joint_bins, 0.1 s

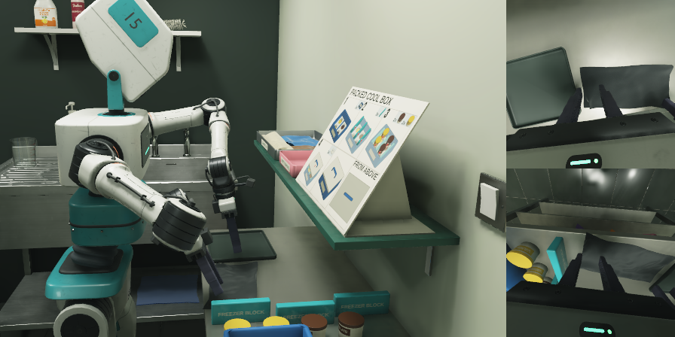R joints 73 49 -106 144 -145 88 103, 340 -173 59, 42 -2 -91, 4 100 0, 42. L joints 102 17 -117 113 -101 65 -83, 409 43 82, 21 0 -98, -2 -100 0, 42. Torso joints 409. Base. Camera 295 -1350 673, 11 96 -24, 99 -11 1

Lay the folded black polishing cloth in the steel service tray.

125 122 128 126 122 133 134 83 124 123 131 112 142 129 111 84 128 128 128 128
